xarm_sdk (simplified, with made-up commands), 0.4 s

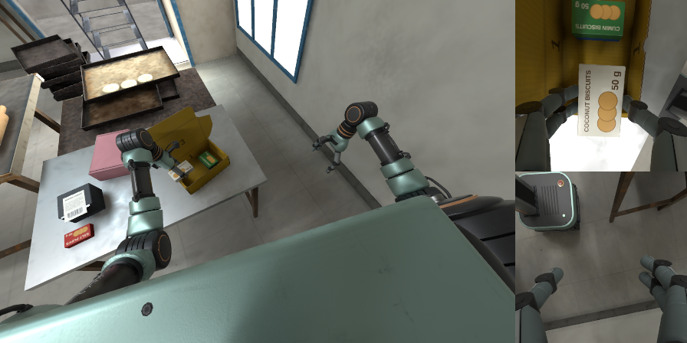R 443 -402 131, -1 23 -97, 100 0 -1, 100, tips 0 -59 146, 12 58 147, -12 58 147. L 568 191 109, 11 -20 -97, -86 -50 1, 51, tips 0 33 145, 12 -34 147, -12 -34 146. Base. Camera 119 -20 736, 49 -14 -86, -28 -96 0
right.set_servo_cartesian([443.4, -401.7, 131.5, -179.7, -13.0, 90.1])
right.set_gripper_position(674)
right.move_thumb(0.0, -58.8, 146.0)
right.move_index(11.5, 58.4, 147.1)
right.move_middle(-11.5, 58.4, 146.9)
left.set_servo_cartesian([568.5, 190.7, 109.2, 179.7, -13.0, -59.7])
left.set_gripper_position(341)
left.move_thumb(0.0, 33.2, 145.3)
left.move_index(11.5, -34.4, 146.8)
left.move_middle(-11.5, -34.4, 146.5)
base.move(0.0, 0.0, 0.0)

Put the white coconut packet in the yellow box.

right.set_servo_cartesian([443.2, -401.8, 131.6, -179.7, -13.0, 90.1])
right.set_gripper_position(676)
right.move_thumb(0.0, -58.2, 145.9)
right.move_index(11.5, 58.3, 147.0)
right.move_middle(-11.5, 58.3, 146.8)
left.set_servo_cartesian([588.9, 158.5, 105.8, 180.1, -12.9, -60.1])
left.set_gripper_position(240)
left.move_thumb(0.0, 22.1, 143.2)
left.move_index(11.5, -25.3, 145.6)
left.move_middle(-11.5, -25.5, 145.3)
base.move(0.1, 0.2, 0.0)
